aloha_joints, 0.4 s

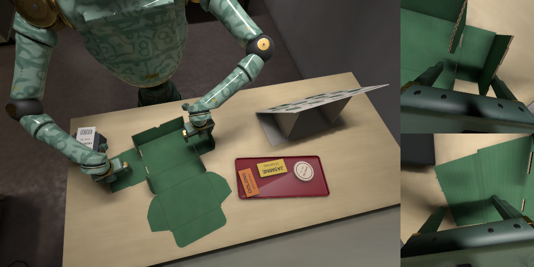R joints 48 42 -64 86 85 -96 63, 466 -280 16, 1 -2 -100, -9 100 -2, 109. L joints 79 28 -103 97 97 -85 103, 431 112 74, 0 0 -100, -9 100 0, 106. Torso joints 369. Base. Camera 724 -5 853, -35 15 -92, 35 94 2
[1.380, 0.492, -1.802, 1.697, 1.689, -1.479, 1.799, 0.96, 0.834, 0.733, -1.113, 1.497, 1.475, -1.670, 1.093, 0.99, 0.369, 0.000, 0.000, 0.000]

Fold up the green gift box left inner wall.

[1.338, 0.555, -1.829, 1.689, 1.625, -1.459, 1.750, 0.98, 0.815, 0.753, -1.097, 1.511, 1.511, -1.628, 0.972, 0.99, 0.369, 0.000, 0.000, 0.000]
